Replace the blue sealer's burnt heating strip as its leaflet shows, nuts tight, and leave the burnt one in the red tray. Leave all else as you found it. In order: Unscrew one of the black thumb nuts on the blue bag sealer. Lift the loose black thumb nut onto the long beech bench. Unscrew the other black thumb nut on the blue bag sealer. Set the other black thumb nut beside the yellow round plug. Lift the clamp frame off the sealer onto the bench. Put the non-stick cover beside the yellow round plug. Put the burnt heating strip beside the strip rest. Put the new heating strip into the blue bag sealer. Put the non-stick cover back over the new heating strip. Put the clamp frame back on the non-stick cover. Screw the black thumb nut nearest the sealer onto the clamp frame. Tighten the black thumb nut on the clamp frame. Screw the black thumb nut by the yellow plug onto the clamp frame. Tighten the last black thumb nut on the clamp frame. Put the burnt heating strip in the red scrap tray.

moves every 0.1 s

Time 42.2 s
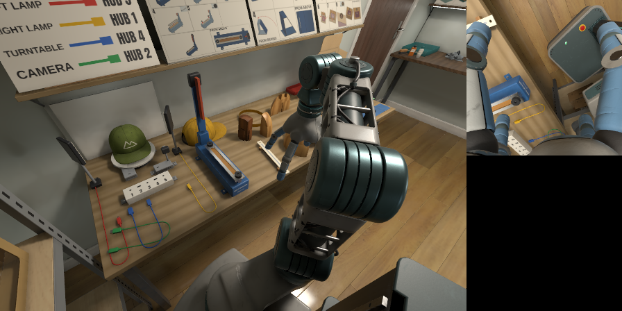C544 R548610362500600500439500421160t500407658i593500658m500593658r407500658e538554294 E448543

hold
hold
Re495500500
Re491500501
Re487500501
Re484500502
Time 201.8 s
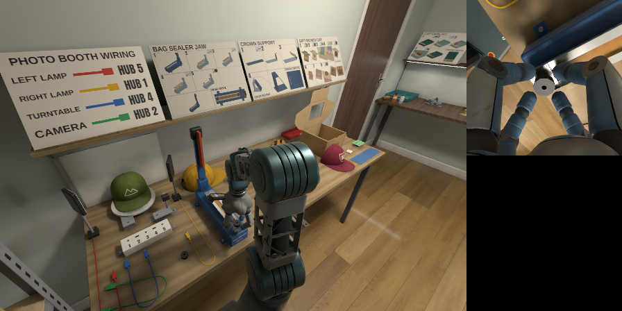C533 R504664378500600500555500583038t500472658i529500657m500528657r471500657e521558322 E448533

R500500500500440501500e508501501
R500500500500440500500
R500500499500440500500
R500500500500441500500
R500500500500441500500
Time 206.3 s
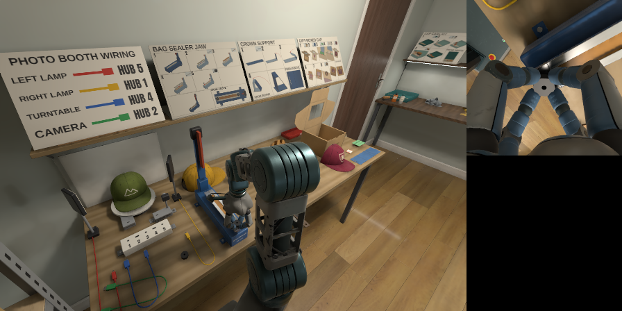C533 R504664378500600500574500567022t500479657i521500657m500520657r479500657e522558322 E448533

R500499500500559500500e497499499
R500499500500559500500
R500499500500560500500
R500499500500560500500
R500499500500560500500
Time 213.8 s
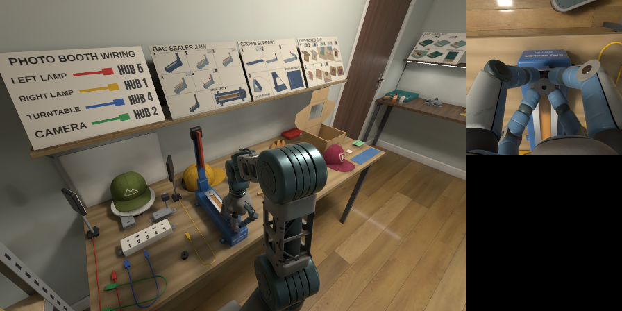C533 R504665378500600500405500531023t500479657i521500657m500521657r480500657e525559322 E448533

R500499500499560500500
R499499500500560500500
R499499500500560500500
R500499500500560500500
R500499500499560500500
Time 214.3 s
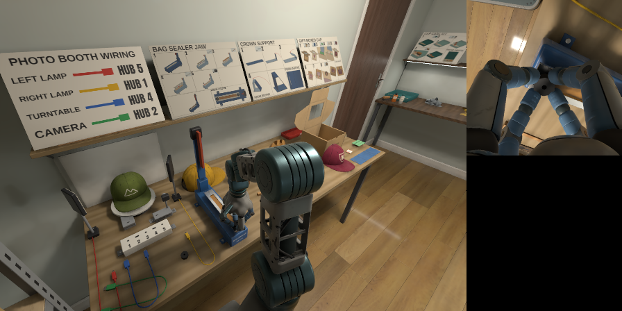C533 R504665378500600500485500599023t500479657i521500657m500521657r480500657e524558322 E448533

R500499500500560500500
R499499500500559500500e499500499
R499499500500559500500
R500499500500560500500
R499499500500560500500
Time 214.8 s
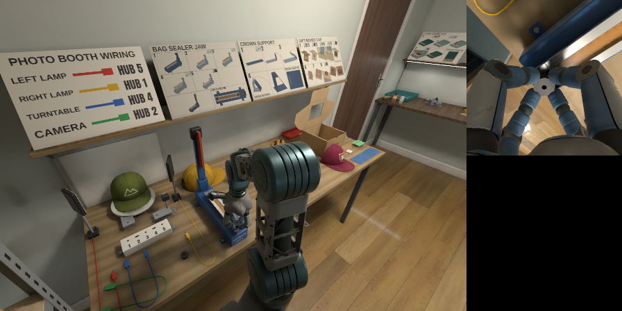C533 R504665378500600500581500559023t500479657i521500657m500521657r480500657e522558322 E448533

R499499500500560500500
R500499500500560500500
R500499500500560500500e496500499
R500499500500560500500
R500499500500560500500
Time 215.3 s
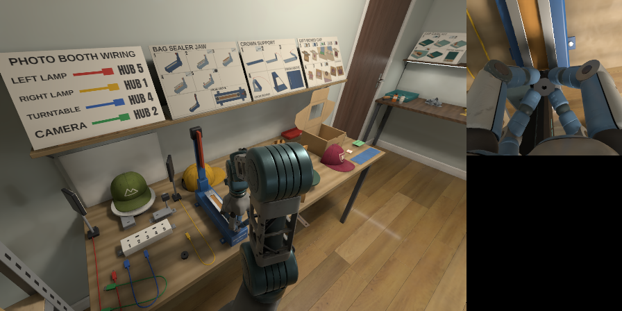C533 R504665378500600500589500455023t500479657i521500657m500521657r480500657e518558321 E448533

R499499500500560500500
R500499500500556500500
R500499500500535500500e497500500
R500499500500513500500
hold
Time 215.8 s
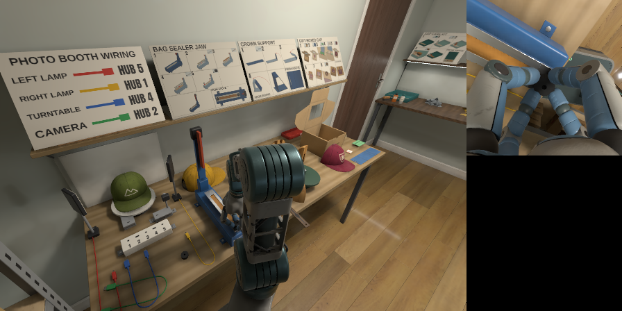C533 R504665378499600500534500406023t500479657i521500657m500521657r480500657e516558321 E448533

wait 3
R500498500
hold
hold
Rt500507497i489500495m500488495r511500495
Rt500499500i499500500m500499500r499500500
R500498500t500498500i502500500m500502500r498500500
R500498500500496500500t500496500i504500500m500504500r496500500
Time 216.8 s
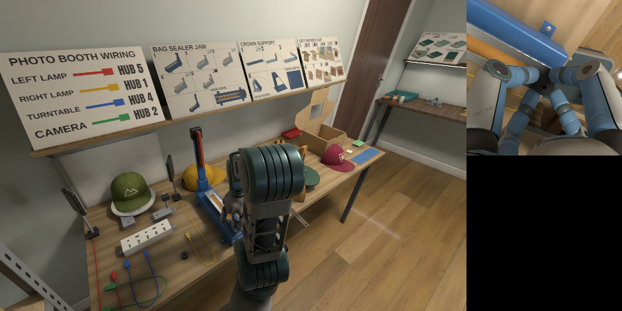C533 R504664378499600500534500406026t500477657i522500657m500523658r478500657e516557320 E448533

R500499500500476500500t500495499i505500499m500506499r495500499
R500500500500454500500t500495500i505500500m500506499r495500500
R500500500500443500500m500503499
R500500500500442500500t500499501m500501500
R500500499500441500500
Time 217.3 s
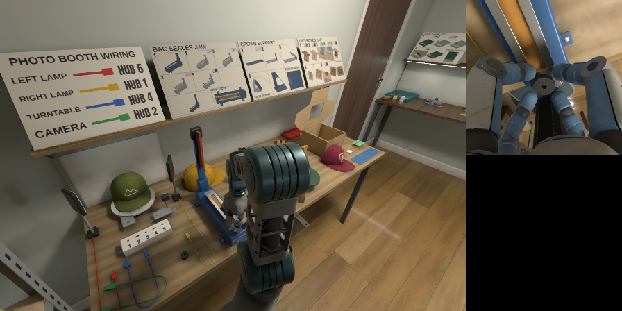C533 R504664378500600500590500456038t500471657i528500657m500528657r472500657e518558321 E448533

R500500500500441500500e510501502
R500500500500441500500
R500500499500441501500
R500500500500441501500
R500500500500441500500
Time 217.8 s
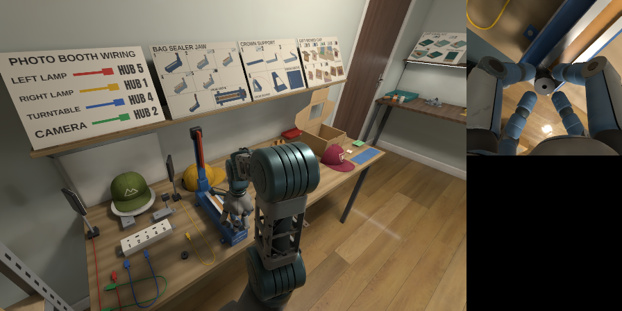C533 R504664378500600500581501559038t500472658i528500657m500528657r472500657e522558322 E448533

R500500500500441500500
R500500500500441500500
R500500500500441500500
R500500500500441501500
R500500500500441501500
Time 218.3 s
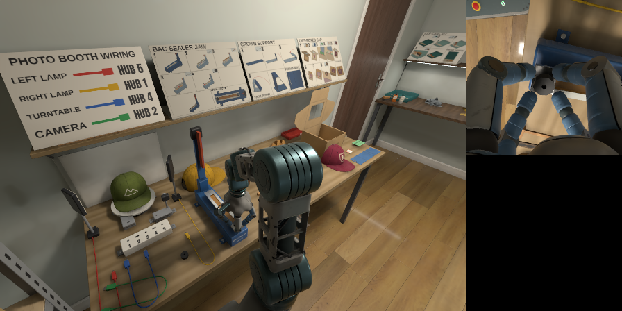C533 R504664378500600499485501599038t500472658i528500657m500528657r472500657e524558322 E448533

R500499500501441500500
R499499500501441500500e506502500
R500500500500441500500
R501500500500441500500
R499500500500441500500
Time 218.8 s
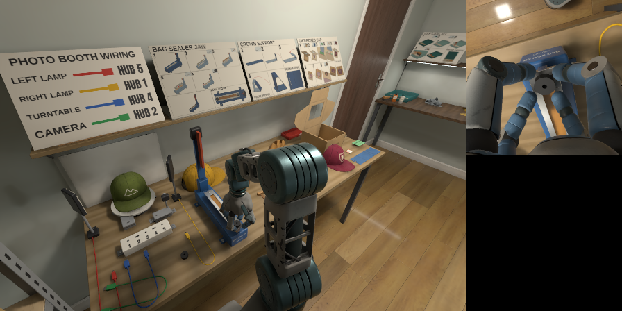C533 R504664378500600499406500533038t500472658i528500657m500528657r472500657e525559322 E448533

R499500500500441500500
R500500500500441500500
R500500500501441500500
R500500500501442500500
R500500500500442500500
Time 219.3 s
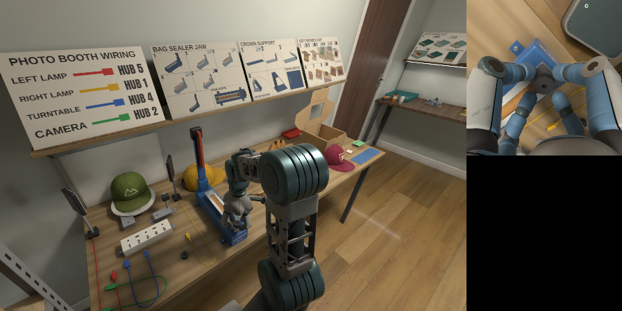C533 R504664378500600500426500432038t500472658i528500657m500528657r472500657e526559322 E448533

R500500500500441500500
R500500499500441500500
R501500499500445500500
R500500500500465500500
R500500501500487501500
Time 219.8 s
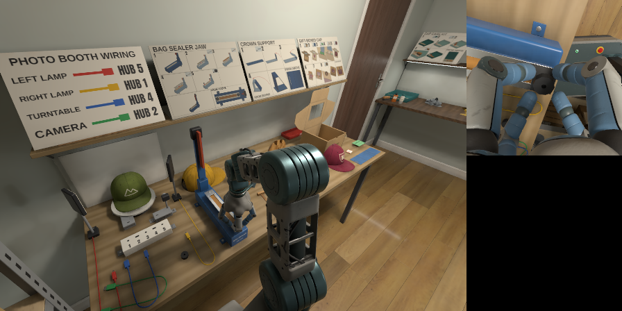C533 R504664378500600499512499401038t500472658i528500657m500528657r472500657e526560323 E448533

hold
R500499500500500500500
hold
hold
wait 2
R500501500
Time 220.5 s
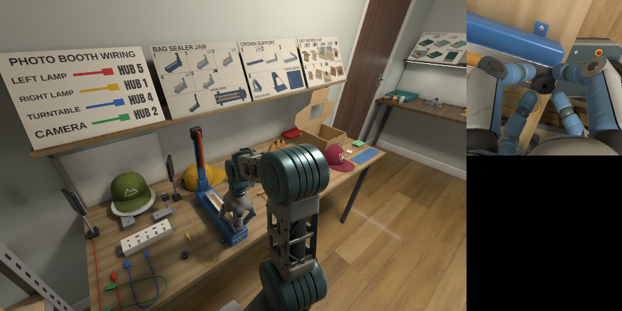C533 R504664378500600499514499401038t500472658i528500657m500528657r472500657e526560322 E448533

hold
hold
hold
Rt500505500i496500500m500496500r504500500
hold
Rt500505500i496500500m500496500
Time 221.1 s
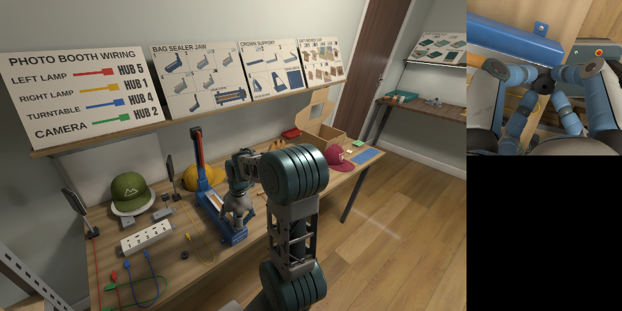C533 R504664378500600499514499401030t500476658i525500657m500525657r475500657e526560323 E448533

R500500500500504500500t500505500i496500500m500495500r504500500
R500500500500524500500t500505500i496500500r504500500e502502499
R500500500500546500500t500503500i496500500m500495500r504500500
R500500499500557500500t500500499i501500500m500501500r504500500
R499501499500559500500t500510495i488500494m500487494r512500494
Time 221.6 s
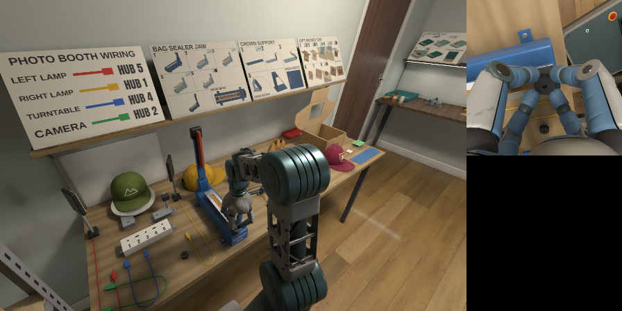C533 R504664378499600500450500414025t500478658i524500658m500523658r478500658e527560322 E448533

R500501500500559500500t500519490i475500486m500475486r524500486
R500500499499559500500t500525486i465500478m500466478r532500479
R500499499499559500500
R500499499499559500500e500500501
R499499499499559499500
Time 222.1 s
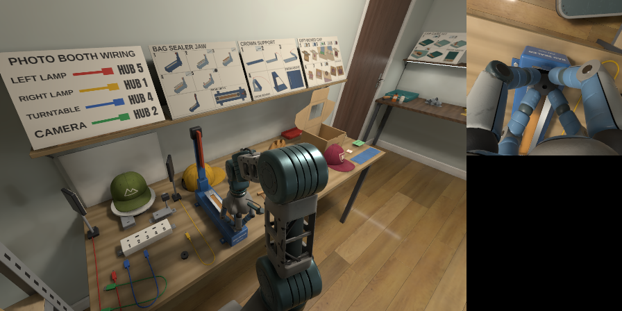C533 R504664378500600500400500504021t500480657i521500657m500521657r480500656e526559322 E448533

R499499499500559500500
R499499499500559500500
R499499500500558500500
R499499500499558500500
R499499500499559500500e500500500
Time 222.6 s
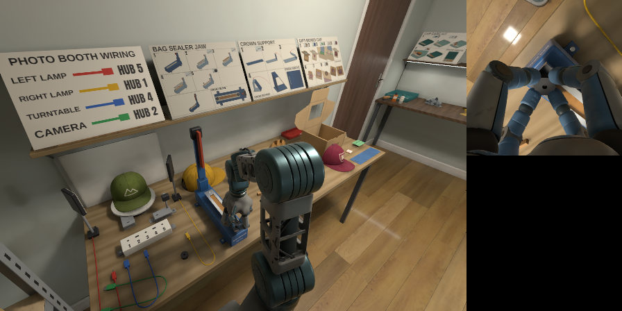C533 R504664378500600499456500590021t500480657i521500657m500520657r480500656e524558322 E448533

R499499500500559500500
R499499500500559500500
R499499500500559500500
R499499500500559500500
R499499500500559500500
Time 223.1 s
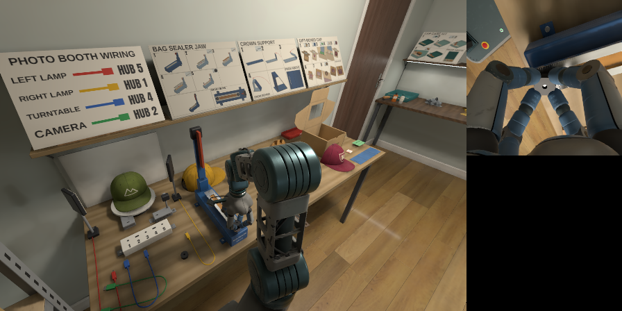C533 R504664378500600499558500581021t500480657i521500657m500521657r480500656e522558322 E448533

R499499501500560500500e498499500
R499499501500560500500
R500499501500560500500
R500499501500560500500
R500499501500560500500
